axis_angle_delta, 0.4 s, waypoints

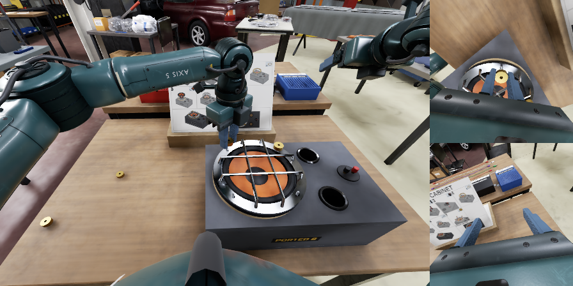R 555 -347 377, 82 -12 -56, -16 -99 -2, 90. L 461 -52 223, -1 -1 -100, 66 -75 1, 24. Base. Head -2 43. Camera 112 -3 537, 74 -3 -68, -4 -100 0

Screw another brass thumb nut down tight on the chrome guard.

right position: 0.0 0.0 0.0
left position: 0.2 0.2 -0.8; gripper: 1.6
base: 0.0 0.0 0.0
